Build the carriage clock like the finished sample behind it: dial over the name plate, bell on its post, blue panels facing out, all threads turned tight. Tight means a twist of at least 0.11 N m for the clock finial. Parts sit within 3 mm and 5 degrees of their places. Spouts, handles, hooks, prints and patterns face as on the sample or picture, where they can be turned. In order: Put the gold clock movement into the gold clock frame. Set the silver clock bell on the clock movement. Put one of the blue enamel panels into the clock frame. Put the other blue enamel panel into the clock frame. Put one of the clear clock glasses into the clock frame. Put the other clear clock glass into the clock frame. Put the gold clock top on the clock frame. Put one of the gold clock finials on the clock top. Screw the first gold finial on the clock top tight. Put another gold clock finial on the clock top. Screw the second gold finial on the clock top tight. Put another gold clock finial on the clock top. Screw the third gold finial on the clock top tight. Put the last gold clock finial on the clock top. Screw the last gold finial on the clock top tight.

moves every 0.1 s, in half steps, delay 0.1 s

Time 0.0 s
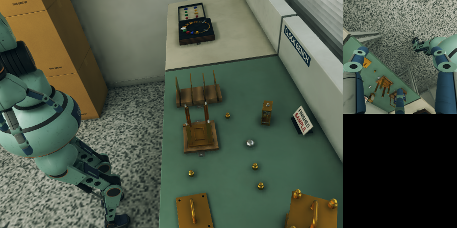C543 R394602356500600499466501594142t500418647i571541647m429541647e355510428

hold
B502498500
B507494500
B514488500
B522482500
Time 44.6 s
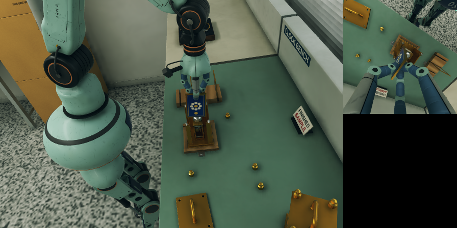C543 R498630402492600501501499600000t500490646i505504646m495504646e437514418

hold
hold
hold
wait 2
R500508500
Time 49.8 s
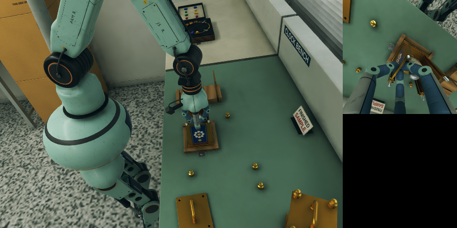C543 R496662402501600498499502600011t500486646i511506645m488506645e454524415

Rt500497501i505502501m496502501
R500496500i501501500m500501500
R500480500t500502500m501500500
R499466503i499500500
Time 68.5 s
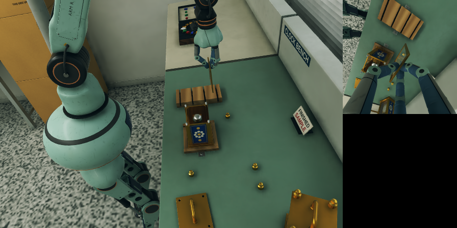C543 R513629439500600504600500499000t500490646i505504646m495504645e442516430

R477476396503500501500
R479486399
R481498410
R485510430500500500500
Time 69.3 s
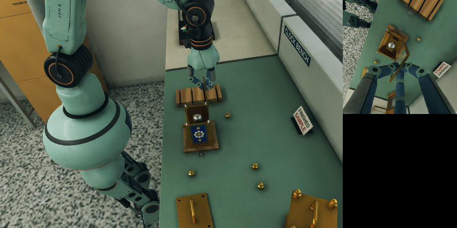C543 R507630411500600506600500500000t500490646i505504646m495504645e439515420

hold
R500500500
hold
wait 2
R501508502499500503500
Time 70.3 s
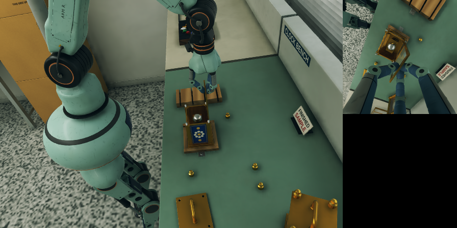C543 R507634412497600505600503499000t500490646i505504646m495504645e442517420

R500512500
R499508498
R499506498
R499508498
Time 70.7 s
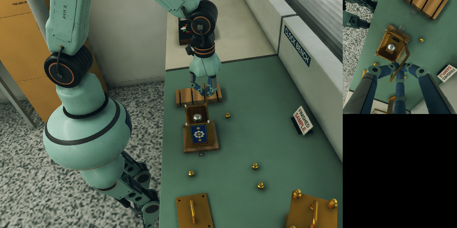C543 R507636412497600505600503499000t500490646i505504646m495504645e444517420

R500510500
R500506500
R500502500
hold
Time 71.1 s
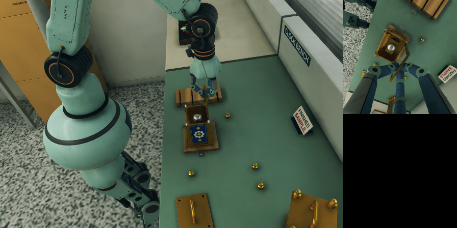C543 R507638411497600505600503499000t500490646i505504646m495504645e445518420

hold
R499508503496500500500
R500520507490500499500
R500532509490500499500
R500542507493502500500
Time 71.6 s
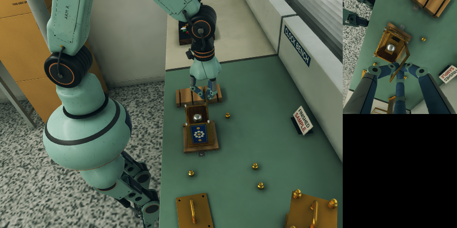C543 R507642412498600500600502499000t500490646i505504646m495504645e447519421

R500554504
R501564502498500501500
R500562500
R500556500
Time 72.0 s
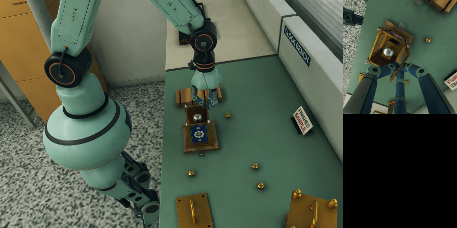C543 R507655413497600498600503498000t500490646i505504646m495504645e455525421

R500544500
R498530501
R500518500
R500510500
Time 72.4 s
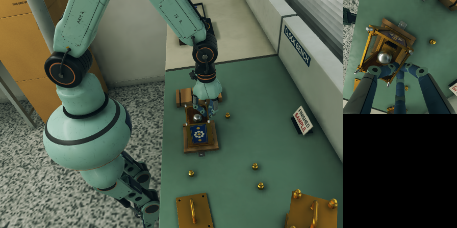C543 R507662413497600498600503498000t500490646i505504646m495504645e460528420

R500504500
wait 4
Rt500512494i486491490m514491490
Rt500499500i499500500m501500500
Rt500498500i502501500m498501500
Rt500496500i503502500m497502500
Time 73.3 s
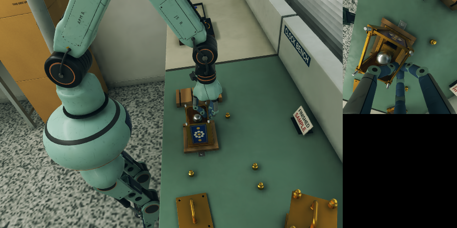C543 R507662413497600498600503498003t500488647i506505646m493505646e460528420

Rt500497499i503502499m497502499
R500502500
Rt500499500i504502500m497502500
Ri504501501m496501501
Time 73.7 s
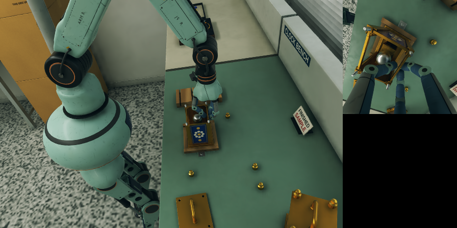C543 R507663413497600498600503498010t500485646i509507645m491507645e460529420

R500488500i504501501
R500466500
R498450492m498500501
R494446478
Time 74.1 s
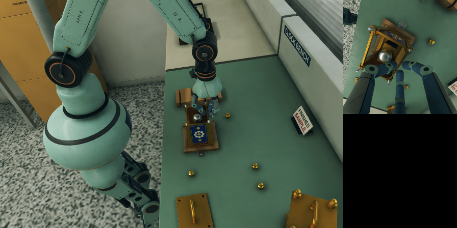C543 R507657412497600498600503498014t500485646i513508646m488507646e456525421

R486456451502498499500
R478472418502496499500
R474490398500496500500
R472504387500496500500
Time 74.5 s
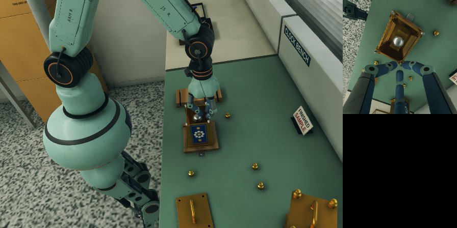C543 R503650397498600499600502500015t500485646i513508646m487507647e450522414

R471514385500494500500
R471522385499494498500
R471528388499496498500
R471532388500496500500
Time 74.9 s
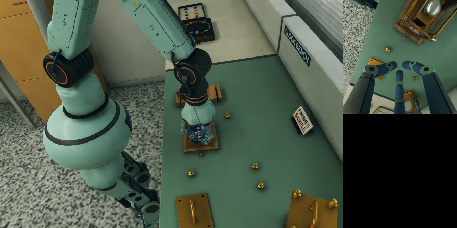C543 R496654372499600500600501504015t500485646i513508646m487507647e450525401

R473536391500494500500
R472542390499494498500
R474546398499496498500
R476550405499496498500
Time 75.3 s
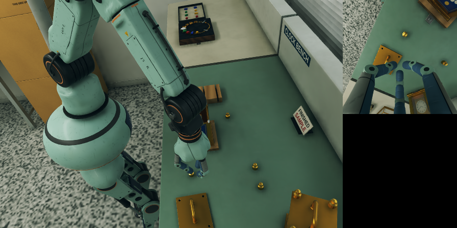C543 R491663348500600501600500508015t500485646i513508646m487507647e452532385

R481550426
R487546452
R494536478
R499524494
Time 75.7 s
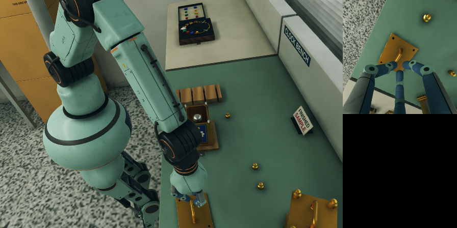C543 R488673337500600501600500509015t500485646i513508646m487507647e453541375

R500514500
R501506502500498500500
hold
hold
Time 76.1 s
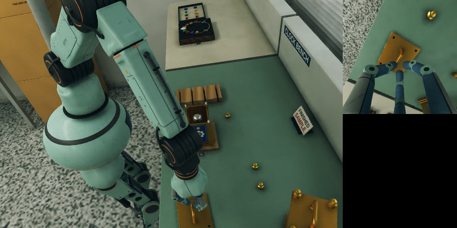C543 R488674337500600500599500510015t500485646i513508646m487507647e454542375

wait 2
R498516497t500493500i506503500m494504500
R496532493498502501500
R499540494
R499538498
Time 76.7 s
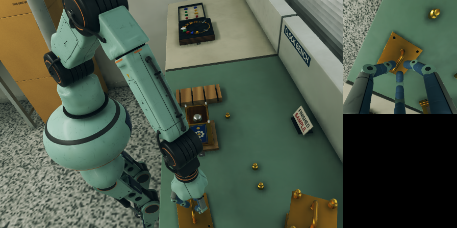C543 R487679336500600500600500509025t500479646i518510646m482510647e456546373

R500526500
R500516500
hold
R500502500
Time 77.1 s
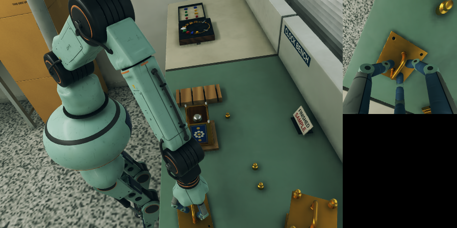C543 R487684336500600500600500509028t500478646i519511646m481511647e457548371

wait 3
Rt500504500i496498500m505497500
hold
Rt500504500i496498500
Rt500504500i496498500m505497500
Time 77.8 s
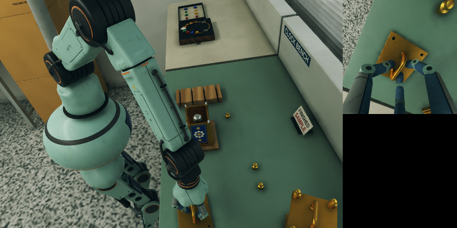C543 R487684336500600500600500509021t500481646i516509647m484509647e457548371

Rt500504500i496498500m505497500
Rt500504500i496498500m505497500
Rt500504500i496497500m505497499
Rt500504500i496497500m505497499
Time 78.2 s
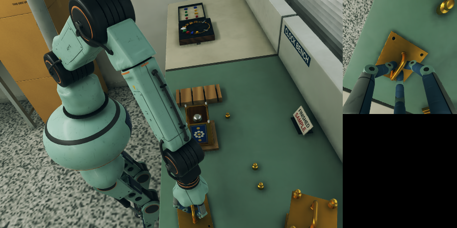C543 R487684335500600500600500509011t500486646i512507647m489506647e457548371

Rt500504500i496497500m505497500
Rt500504500i495498500m504498500
Rt500504500i495498500m504498500
Rt500501500m501499499
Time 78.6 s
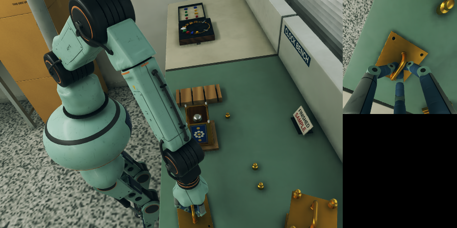C543 R487684335500600500600500509002t500490647i508504647m494503647e457548371

Rt500505497i492496495m508495495
Rt500513492i482490487m518490487
R500498500t500521486i474485477m527485477
Rt500521486i474486477m528485476
Rt500521486i473486477m528485476
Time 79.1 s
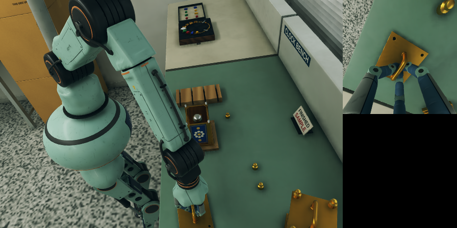C543 R487684336500600500600500509000t500492645i505502645m495502646e457548371

Rt500521486m528485476
R500488500
R500476500t500497501i498500501m501501501
R501454506t500506497i490495494m511495494
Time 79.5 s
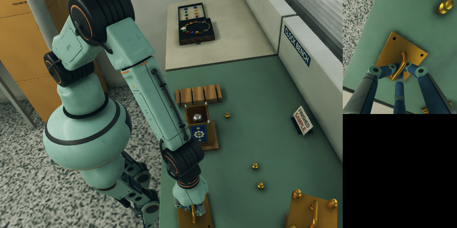C543 R487682335500600500600500509000t500492645i506502646m495502646e456547372

R502426515t500515491i479489484m521489484
R504410532t500523485i471484474m529484474
R507404553501502502500i472485475
R510412575501504502500t500522486
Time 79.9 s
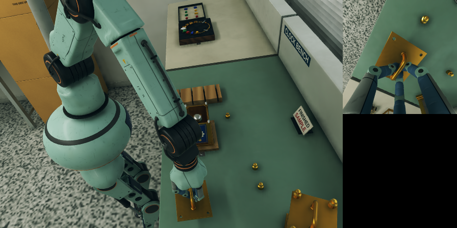C543 R488665342500600499600500509000t500492645i505502646m495501646e451534382

R513424587
R514436598500504500500
R514448605
R514456609503504501500
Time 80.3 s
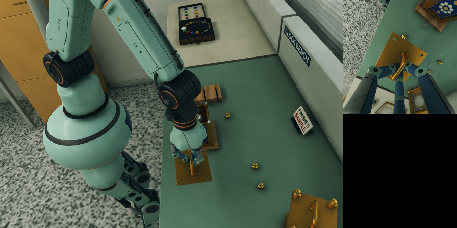C543 R491651363500600499600500506000t500492645i505502645m495501646e446523398

R516464608503506501500
R518470612
R515478611500504500500
R516486608503504501500
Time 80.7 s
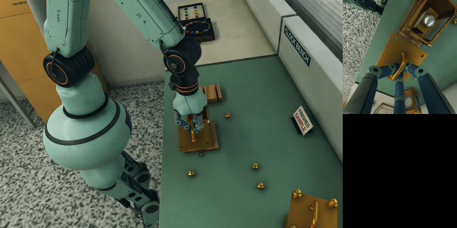C543 R494645387500600499600500502000t500492645i505502645m495501646e442517411

R516492604503504501500
R513502583502504499500
R509510560
R504514532
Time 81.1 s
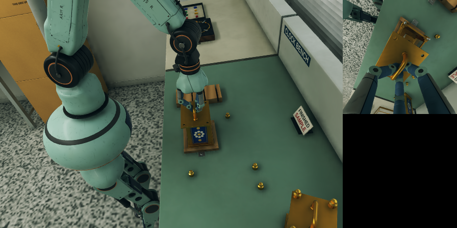C543 R497645405500600499600500500000t500492645i505502645m495502646e442516419

R502514512
R501508502
hold
hold
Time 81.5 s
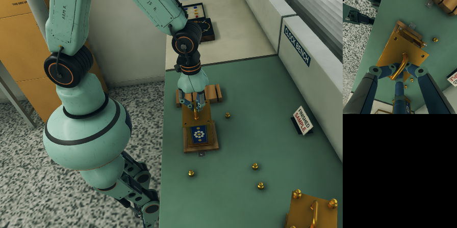C543 R497647407500600500600500500000t500492645i505502645m495502646e444517419

hold
hold
hold
R501500513
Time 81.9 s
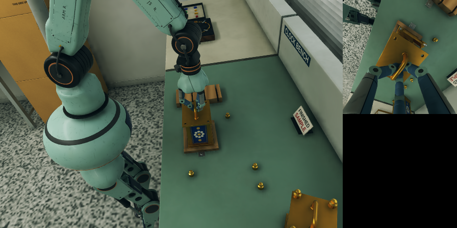C543 R497647407500600500600500500000t500492645i505502645m495502646e443517419

R500504525
R501506530500498500500
R500508528
R500516516
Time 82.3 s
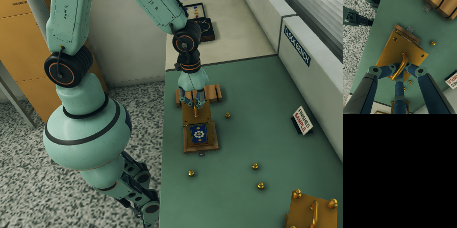C543 R497649413500600500600500501000t500492645i505502645m495502646e445518421

R500524504
R498522501
R498514501
R500504500
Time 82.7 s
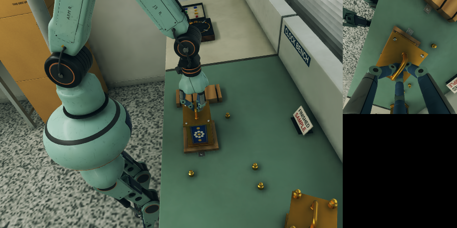C543 R497654413500600500600500501000t500492645i505502645m495501646e448520421

R500502500
hold
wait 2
R500502500t500518489i476487480m525487479
Rt500506495i490495491m511495491
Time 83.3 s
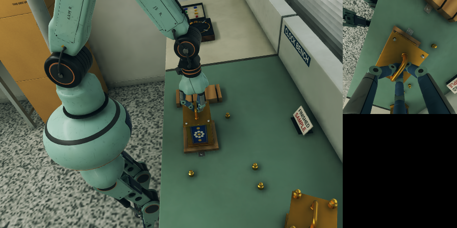C543 R497654413500600500600500501000t500492645i505502645m495501646e448520421

Rt500491500i507506499m493506499
Rt500486502i514509501m486509501
Rm487509502
hold
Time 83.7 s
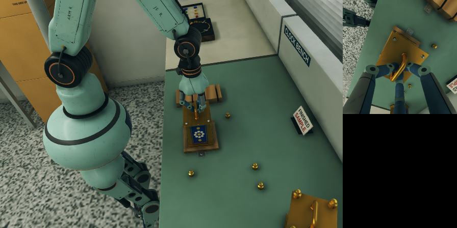C543 R497654413500600500600500501015t500483646i513507645m488507645e448520421

hold
Rt500499500
R500488500
R500466500
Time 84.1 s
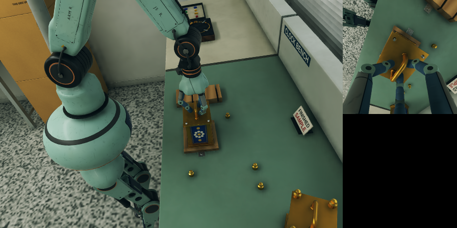C543 R497654413500600500600500501028t500478647i519511646m481511647e448520421

R505450504500494500500
R516446512500486500500
R539458528501468502500
R564482548499444503500
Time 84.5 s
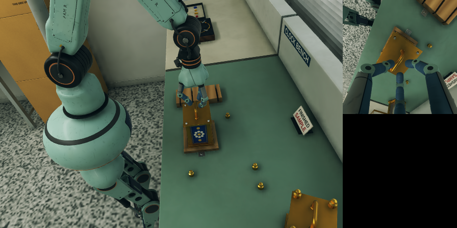C543 R499644415500600500600500508028t500478647i519511646m481511647e443517423

R581512562500428500500
R583540565500424500500
R575564559500430500500
R565584550502440499500
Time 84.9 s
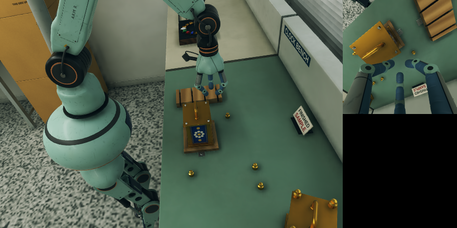C543 R516648428499600499582501557028t500478647i519511646m481511647e457526428

R550596538502454499500
R533602525502468499500
R518592515502482499500
R508572507501492497500
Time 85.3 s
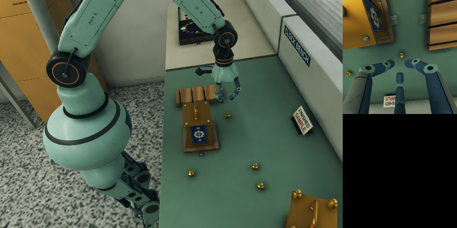C543 R526668436498600500561501579028t500478647i519511646m481511647e472541432

R503548501
R499528498
R499514498
hold
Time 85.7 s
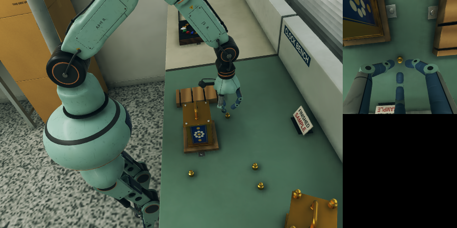C543 R526677436500600500559500581028t500478647i519511646m481511647e475545432

hold
hold
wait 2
R503516501
R504532502
